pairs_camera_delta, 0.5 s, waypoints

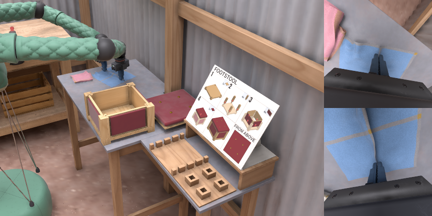R -263 -195 2358, 1 84 54, 70 -39 59, 2. L -388 -262 2459, 2 84 55, 68 -41 61, 2. Base. Camera 1103, 1 -85 -53

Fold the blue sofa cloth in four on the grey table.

R: position x=+13 y=-42 z=-12 rotation rx=+6.5 ry=+1.0 rz=-6.8 grip=-1 | L: position x=+13 y=-44 z=-12 rotation rx=+7.2 ry=+3.7 rz=-5.2 grip=-1 | base forward=+0 left=+0 turn_left=+0.0
